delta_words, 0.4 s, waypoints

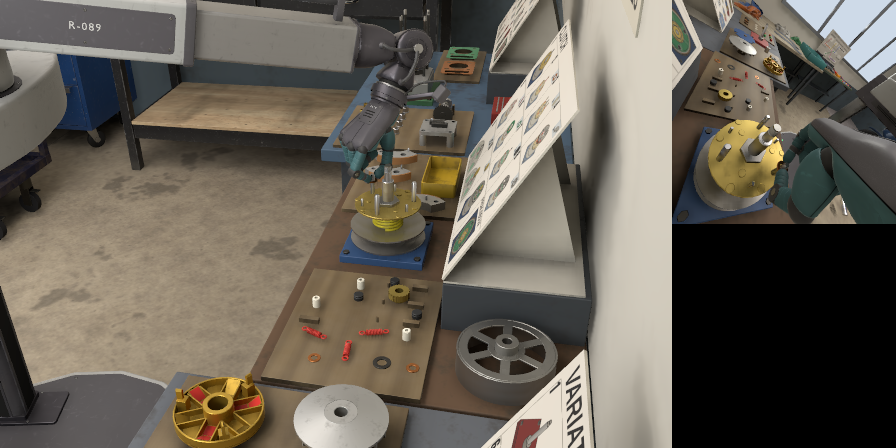R 40 556 1108, 1 100 0, -74 1 -68, 0, tips 18 34 104, 19 60 104, 7 33 70, -8 29 64, -17 31 57. Base. Camera 660, -2 50 87, 100 4 0

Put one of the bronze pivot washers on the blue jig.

R down 10t500506496i501492496m500500501r500500499l500500501 B500500500
